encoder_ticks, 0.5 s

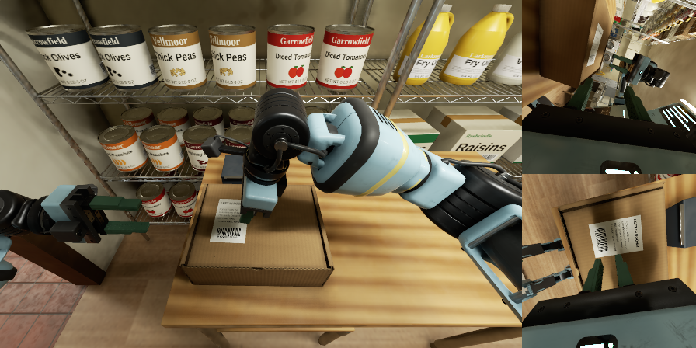R joints 105 15 -68 107 -99 96 -3, 437 30 976, 5 26 -96, 100 1 5, 23. L joints 33 55 -2 113 133 -69 26, 416 234 987, 7 -99 -14, 8 -13 99, 57. Torso joints 400. Base. Head 0 44. Camera 198 0 1309, 72 0 -69, 0 -100 0
3237,2219,1271,3262,918,3135,2010,23,2421,2671,2022,3337,3557,1265,2339,57,400,0,0,2048,2049,2548

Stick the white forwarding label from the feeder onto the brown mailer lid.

3209,2383,1370,3372,985,3107,1948,41,2482,2716,2015,3322,3532,1224,2341,66,400,0,0,2048,2049,2548
